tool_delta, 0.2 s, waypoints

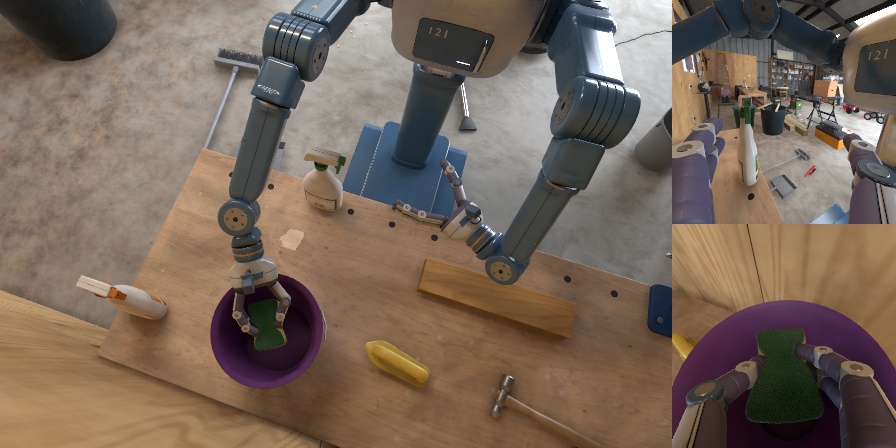R -144 858 97, 16 58 -80, -98 0 -19, 33, tips 0 -26 146, 12 22 147, -12 25 148. L 190 805 383, -68 0 73, 73 0 68, 126, tips 0 75 145, 12 -74 147, -12 -74 147. Camera 1059, 0 94 34, 100 0 0

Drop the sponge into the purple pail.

R496500503500501500485t500508498i500496499m500492498 L499500499500499499499t500500500i500501500m500501500
